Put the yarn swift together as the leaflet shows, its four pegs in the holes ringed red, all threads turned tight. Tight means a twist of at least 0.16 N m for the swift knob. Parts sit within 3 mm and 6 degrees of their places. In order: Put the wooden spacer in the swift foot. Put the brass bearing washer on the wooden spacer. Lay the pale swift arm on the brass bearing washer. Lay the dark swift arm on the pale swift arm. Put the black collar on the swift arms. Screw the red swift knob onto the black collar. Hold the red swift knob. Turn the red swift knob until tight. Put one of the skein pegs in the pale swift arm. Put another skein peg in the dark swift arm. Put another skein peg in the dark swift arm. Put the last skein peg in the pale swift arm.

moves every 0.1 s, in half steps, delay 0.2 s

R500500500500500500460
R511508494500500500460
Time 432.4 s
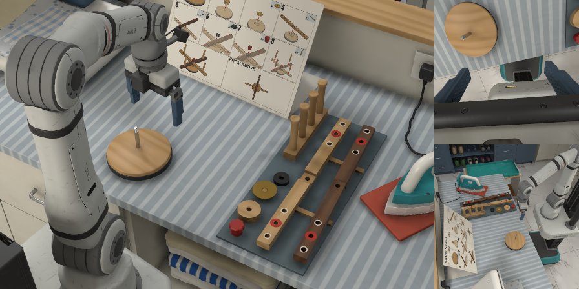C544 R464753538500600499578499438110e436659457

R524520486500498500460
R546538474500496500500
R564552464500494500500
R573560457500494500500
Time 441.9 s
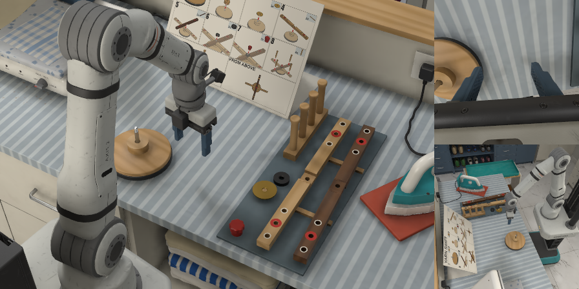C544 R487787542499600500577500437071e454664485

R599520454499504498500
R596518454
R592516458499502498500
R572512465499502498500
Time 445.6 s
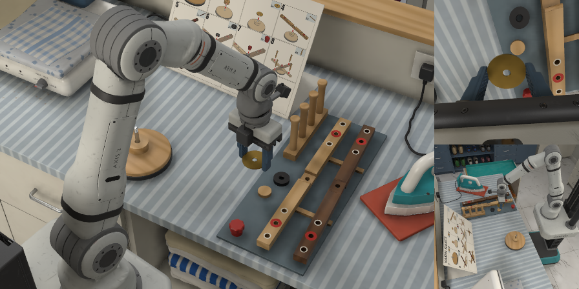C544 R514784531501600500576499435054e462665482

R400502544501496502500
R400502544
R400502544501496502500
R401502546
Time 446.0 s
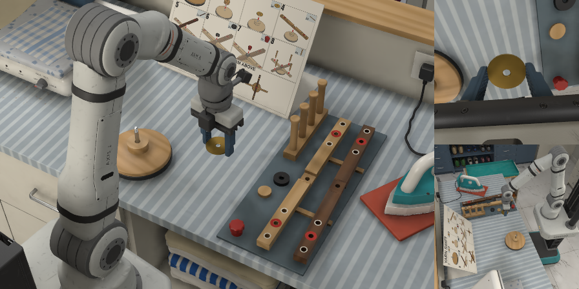C544 R493782540501600500578499437054e453663482

R401504546501498502500
R401502546501496502500
R402502545
R406502542500496503500
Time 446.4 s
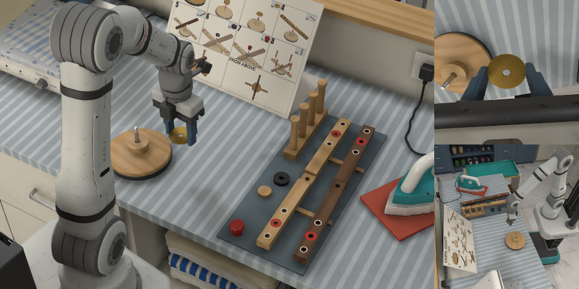C544 R470783550501600500579499439054e445663484

R417502538
R438502529
R462502517
R483500508
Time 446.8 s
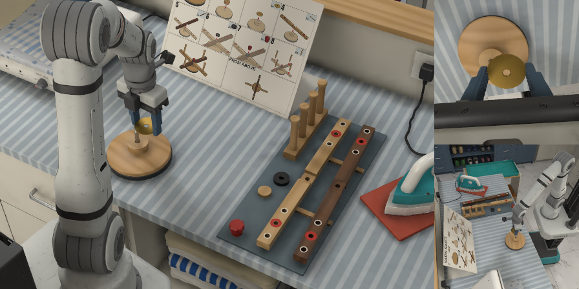C544 R453783558500600500581500441054e442664488

hold
hold
hold
R500506500
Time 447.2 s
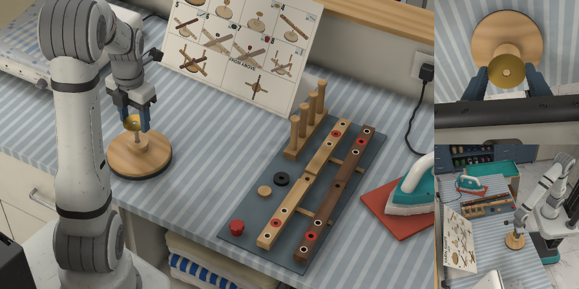C544 R448783560500600500581500441054e440664489

R500512500
R500516500
R502518499
R502524499
R500532500
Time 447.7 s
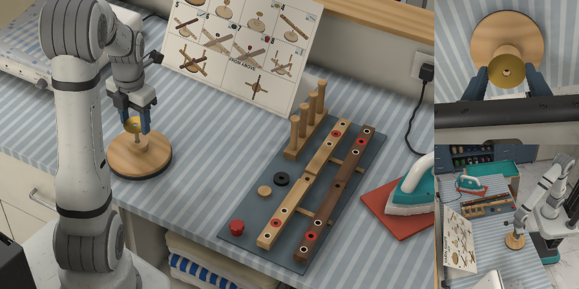C544 R448785560500600500581500441054e441665491

R500540500
R500544500
R500540500
R500528500
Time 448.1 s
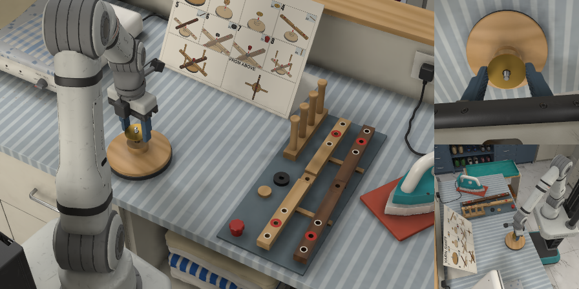C544 R448793560500600500581500441054e441667497

R500512500
R500504500
hold
hold
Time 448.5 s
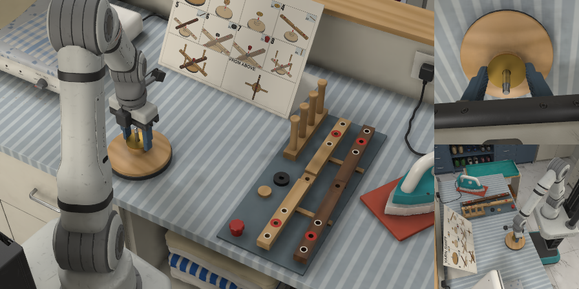C544 R448798560500600500581500441054e442668500

R500504500500498500513
hold
R500502500500500500500
hold
R499486498
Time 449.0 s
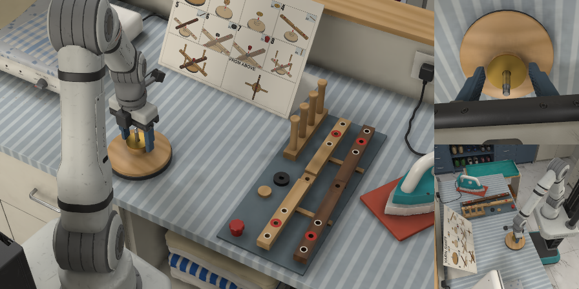C544 R448798560500600500581500441067e442668500

R500466500
R503438500
R508412497500498500500
R533422489
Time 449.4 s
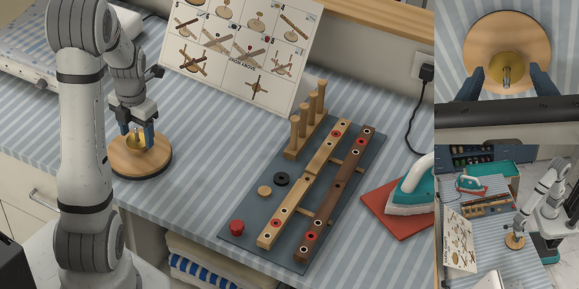C544 R448793560500600500581500441067e441667498

R571460480500496500500
R601496473
R609510470499498498500
R610514468499498498500
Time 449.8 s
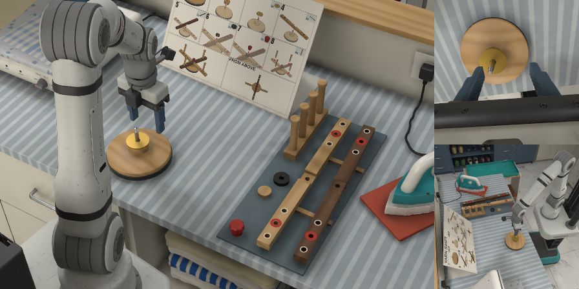C544 R458781557500600500582500443067e442663487

R610516468499496498500
R612518470
R610516468500496497500
R610516468
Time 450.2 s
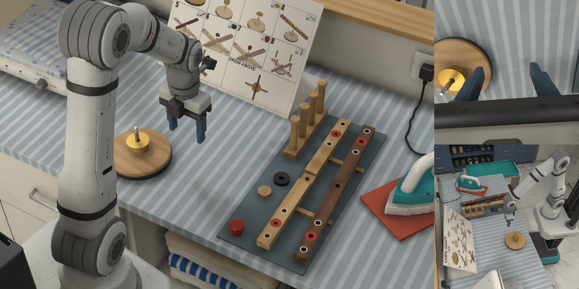C544 R481784551499600500583500445067e450664487

R610516468499498498500
R613516469499498498500
R613516469499496498500
R610516468
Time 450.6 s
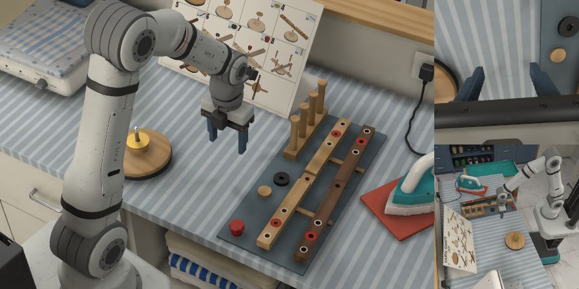C544 R504787545500600500584500446067e460667489

R610514468500496497500
R609514470
R606512469
R591512473499498498500
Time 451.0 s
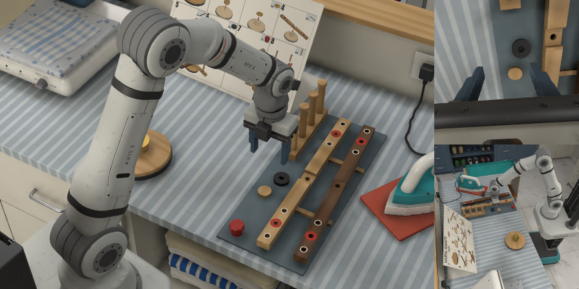C544 R528790538500600500586500448067e472671491

R571508480
R544504488500498500500
R519502495
hold
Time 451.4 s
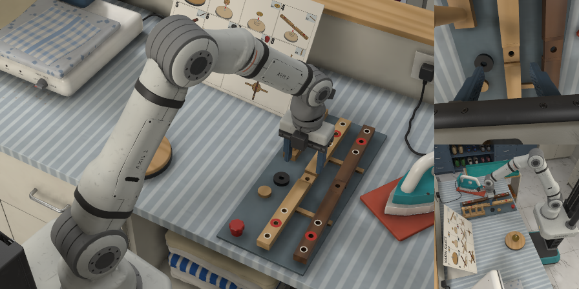C544 R546792533500600500586500450067e485677491

hold
hold
R500500500500500500477
hold
hold
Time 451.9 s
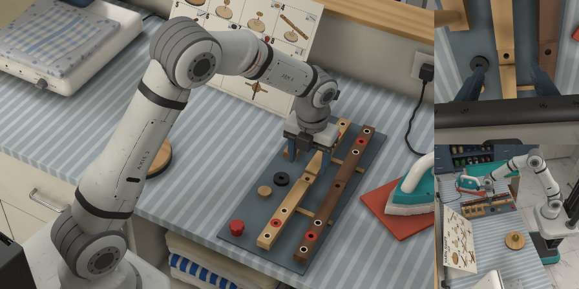C544 R546792533500600500586500450067e485678491

hold
hold
hold
R501508502
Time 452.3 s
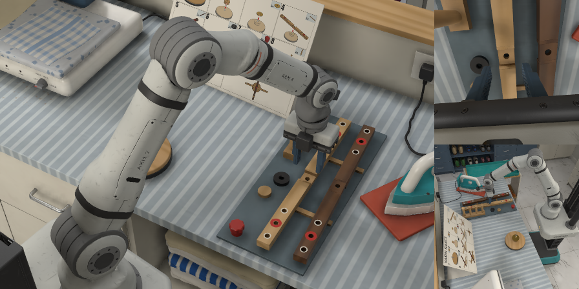C544 R546792533500600500586500450044e485678491

R502524503
R504540505
R501548504499502498500
R500548503
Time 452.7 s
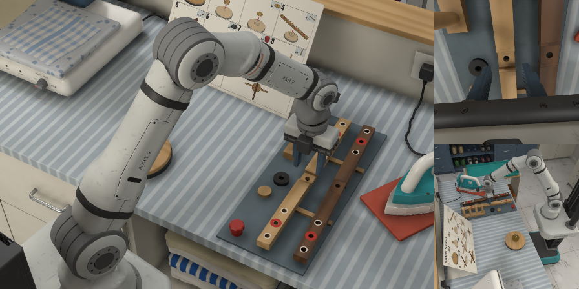C544 R547796534500600500586500450044e486679492

R500540500
R500528500
R500512500
hold
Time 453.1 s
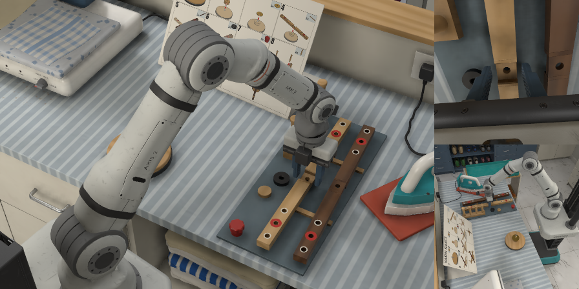C544 R547805534500600499586499449044e491683495

hold
hold
R500500500500500500460
R500500500500500500460
R500500500500500500460
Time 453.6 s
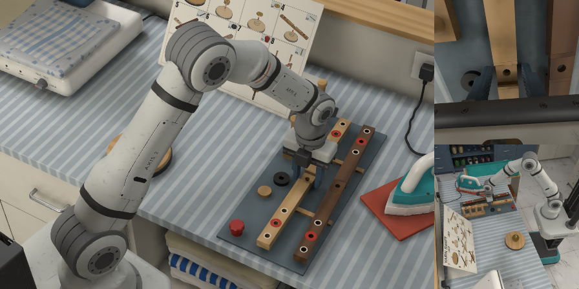C544 R547806534501600500586499449044e491683496

R500500500500500500466
hold
hold
R500488500
R500466500
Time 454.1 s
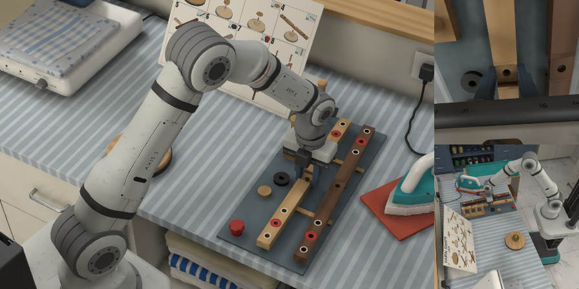C544 R547806534500600500586499449030e491683496

R500436500
R499408498
R499392498
R500386500501500502500
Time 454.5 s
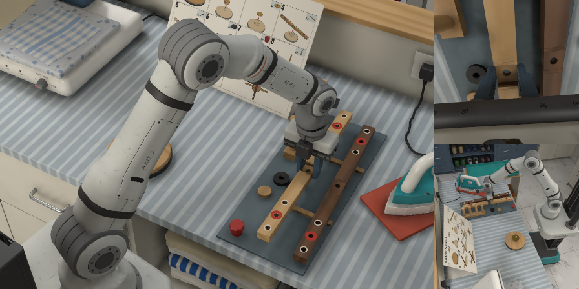C544 R547797534501600499586499449030e488681494

R496390501
R487396503500502500500
R468416508500512500500
R446446515500526500500
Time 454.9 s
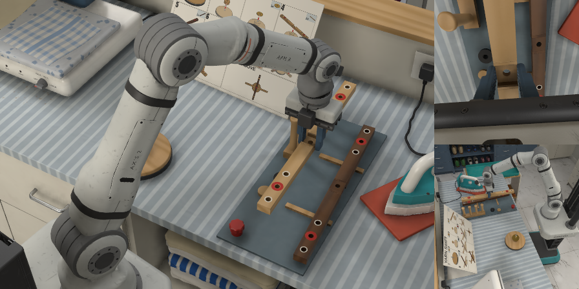C544 R546774534500600500586500449030e479673488

R429478520500536500500
R423500523500538500500
R422510521501538502500
R422514521501538502500
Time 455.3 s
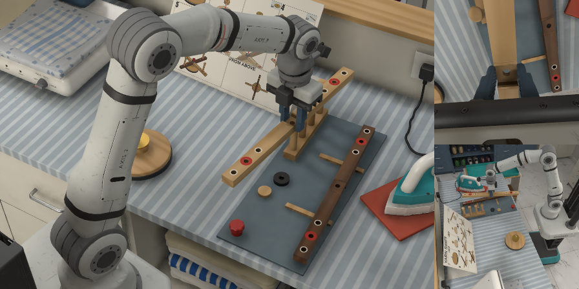C544 R534764538501600500574499432030e469668484

R421516520501538502500
R421516522501538502500
R422516521501538502500
R422514521498538501500
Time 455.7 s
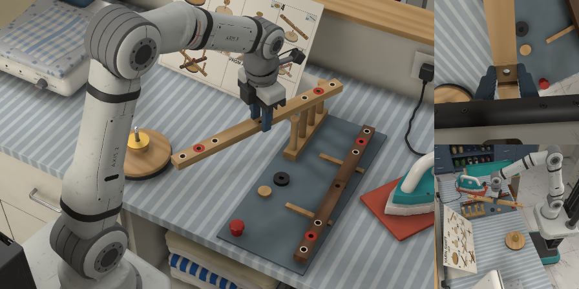C544 R516768542501600500548500413030e459665482

R422514521500538500500
R421514522501538502500
R419516521501538502500
R422516521501540502500
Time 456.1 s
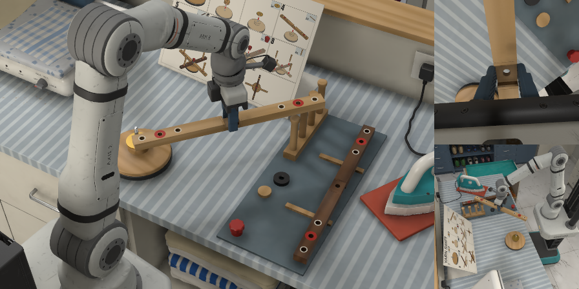C544 R501771546501600500525499403030e455664482

R422516521501540502500
R422514521500538503500
R421514522498538501500
R421516522500538500500
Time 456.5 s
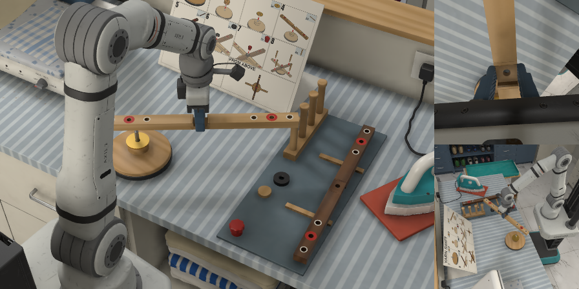C544 R482775551500600500493500400030e449663482

R421516520501538502500
R421514520501538502500
R422514521501538502500
R421516522501538502500
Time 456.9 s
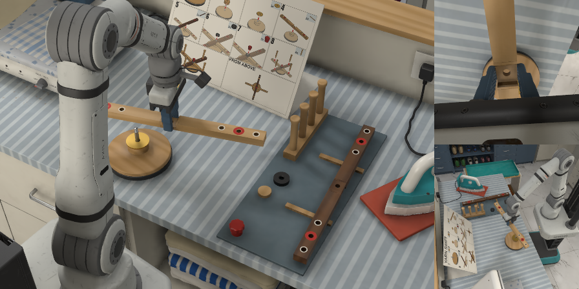C544 R467778555501600500468500405030e446663484

R428514519501534502500
R441512516500528500500
R460506511498520501500
hold
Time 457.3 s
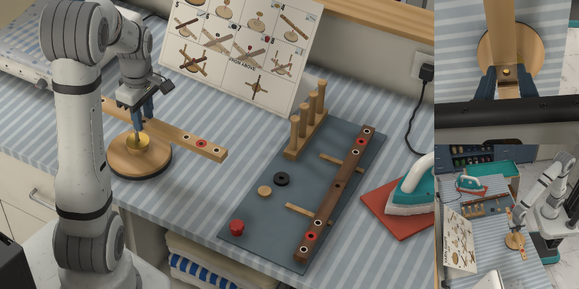C544 R452781559501600500444500417030e442664487

R497500500501502502500
hold
R500498500
R500502500
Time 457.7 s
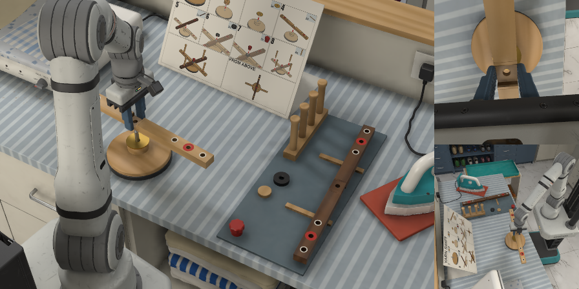C544 R448782560500600500439500421030e440664489

R500508500
R499516498
R500524500
R500532500
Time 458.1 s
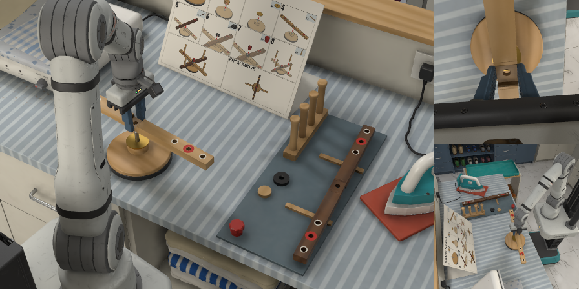C544 R448784560500600500439500421030e441664489

R500542500
R500544500
R500534500
R500520500
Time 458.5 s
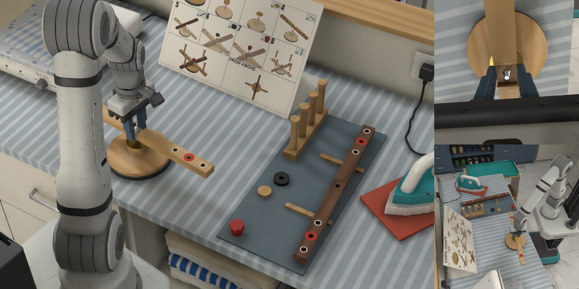C544 R448791560500600500439500421030e441666494

hold
hold
R500502500500500500514
hold
hold
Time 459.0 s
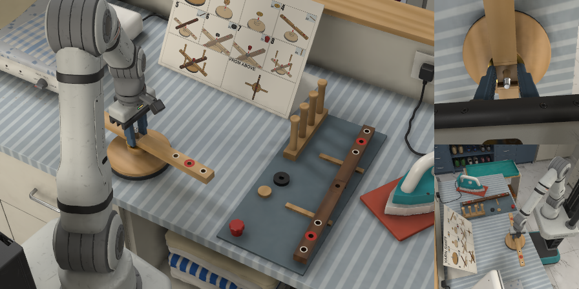C544 R448795560500600500439500421030e441667498

hold
hold
hold
R500496500
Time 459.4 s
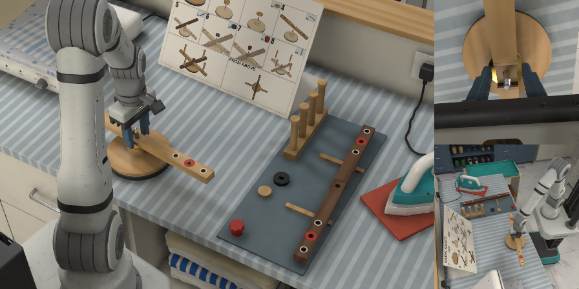C544 R448795560500600500439500421044e441667498

R500478500
R502454499
R509432495
R521422494500498500500
R547446485500484500500
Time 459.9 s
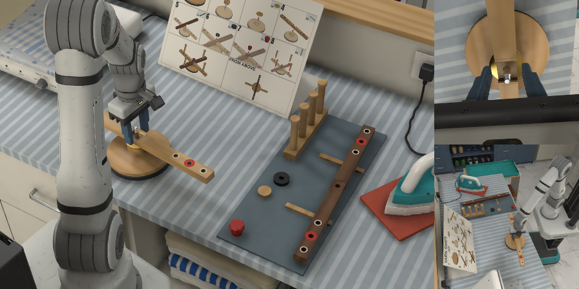C544 R448791560500600500439500421044e441666495

R573480480500470500500
R587502477499464498500
R588506476499462498500
R585506475500462500500
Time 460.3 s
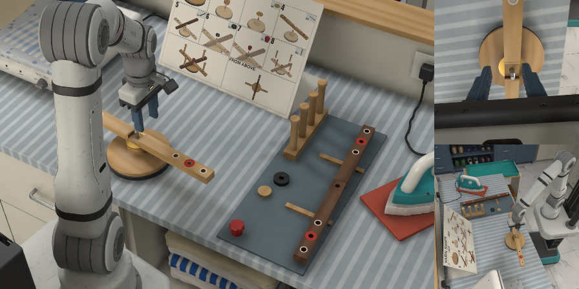C544 R457780557500600500448500415044e443663486

R587506474500462500500
R588506476500462497500
R585506475500462497500
R585506475499462498500
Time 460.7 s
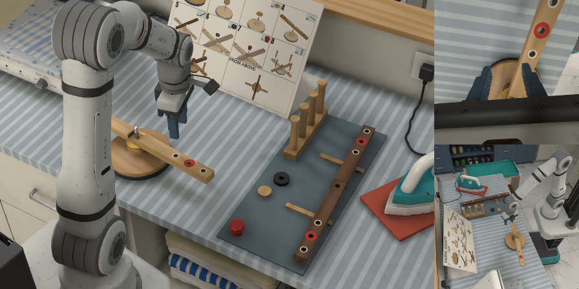C544 R476781552499600500474500404044e448664486

R587504474499462498500
R588504476499462498500
R585506475499462498500
R585506475500462497500
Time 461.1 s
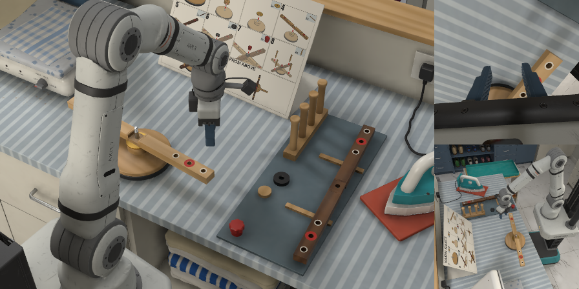C544 R496782547500600500505500400044e457665487

R585506475502462499500
R585504475500462500500
R587506474499462498500
R585508475499462498500
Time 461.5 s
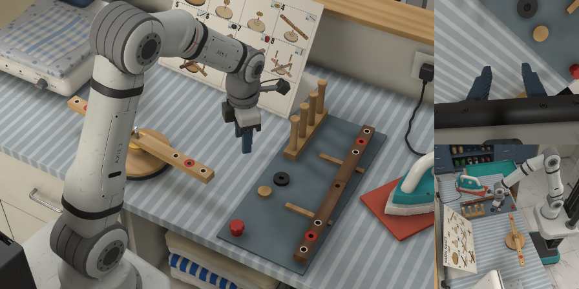C544 R512783542500600500529501404044e463667488

R585510475499462498500
R585512475499462498500
R585514475500462497500
R585514475502462499500
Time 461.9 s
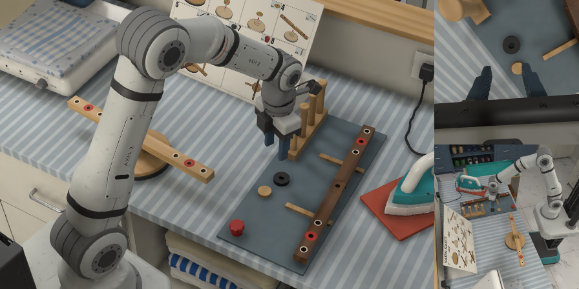C544 R531785537500600500554500416044e474671489

R584516477500462500500
R584518477499462498500
R579520478499464498500
R566516480500470497500
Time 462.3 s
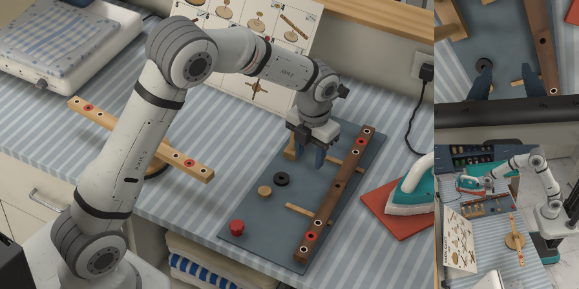C544 R551789532499600500578501437044e488679490

R550512486502478499500
R527504492
R508502497499496498500
hold
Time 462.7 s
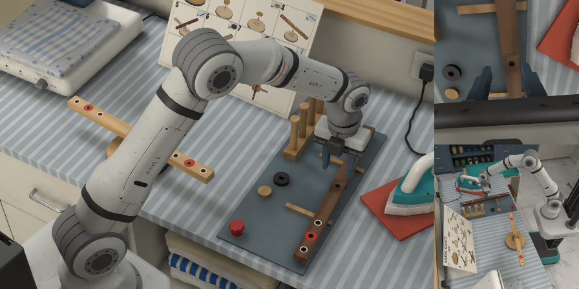C544 R563792529500600500588500453044e494684490

hold
R507514512500502500500
R513530523
R512544524
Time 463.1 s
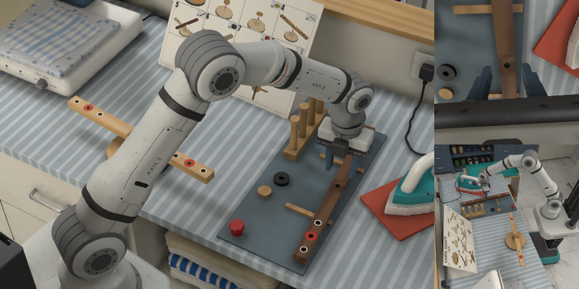C544 R564792528500600500589500455044e495684490

R508550517
R503546508
R502538503
R500522500
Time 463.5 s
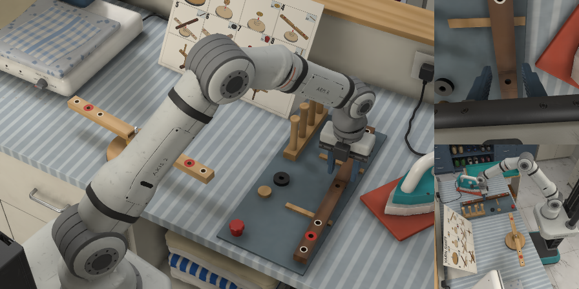C544 R567802533500600500589500454044e501691495

hold
hold
hold
R500500500500500500460
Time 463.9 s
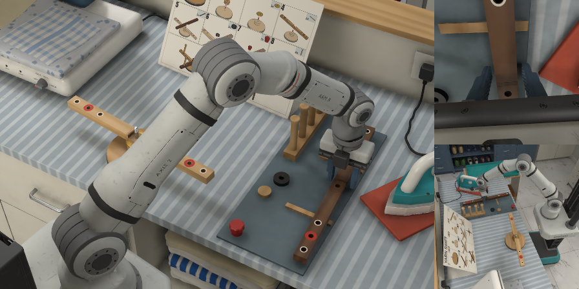C544 R567806533500600500589500454044e501692495

R500500500500500500460
R500500500500500500460
R500500500500500500463
hold
hold
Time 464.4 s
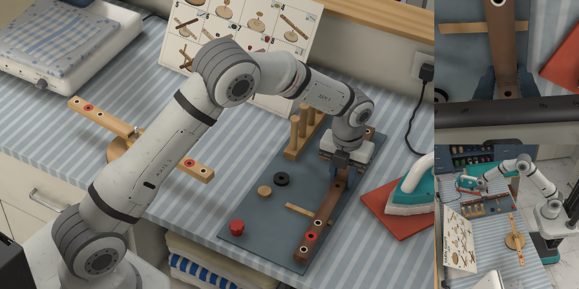C544 R567806533500600500589500454030e502692495

R500496500
R500476500
R499450498
R499420498
R499398498
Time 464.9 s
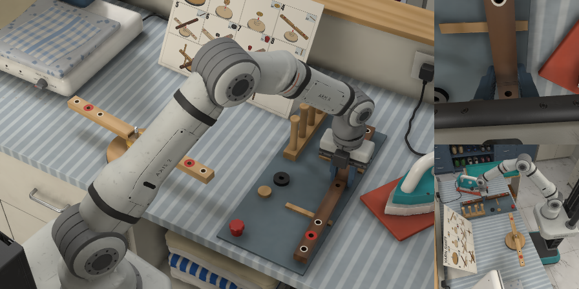C544 R567804533500600500589500454030e501691495

R498388497
R491390489
R477410462501502502500
R458434434501504502500
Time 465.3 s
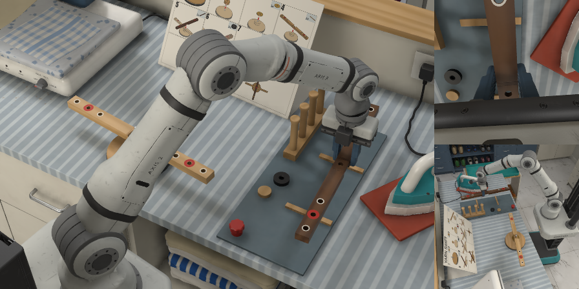C544 R567785533500600500589500454030e494684491

R438458419500504500500
R424472427498504501500
R409488463498506501500
R398500500
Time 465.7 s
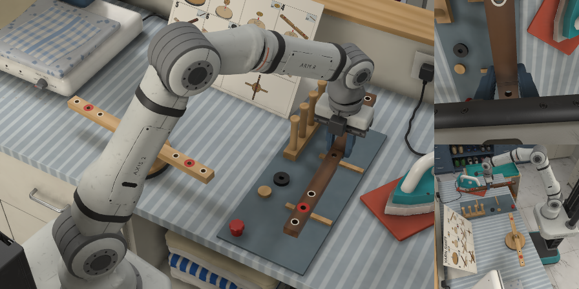C544 R559770521500600501588500452030e483673482

R392508532498504501500
R396512549498504501500
R401514556
R402514557501504502500
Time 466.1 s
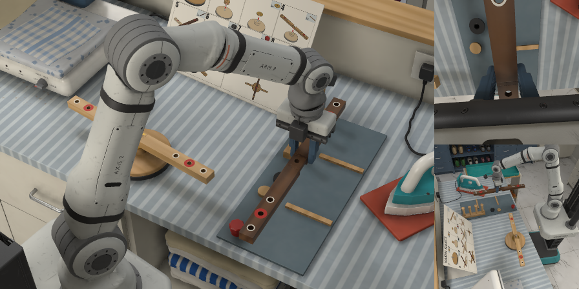C544 R538769519501600500586500449030e468666477

R401514559501504502500
R401514559501504502500
R401514559501504502500
R401514559501504502500
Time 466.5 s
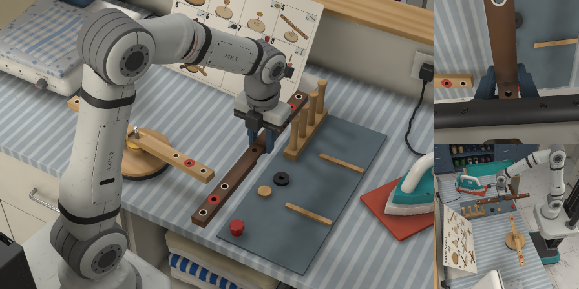C544 R517772530501600500584500447030e458663478

R400514557500504503500
R399514560500504503500
R399514560501504502500
R401514559501504502500
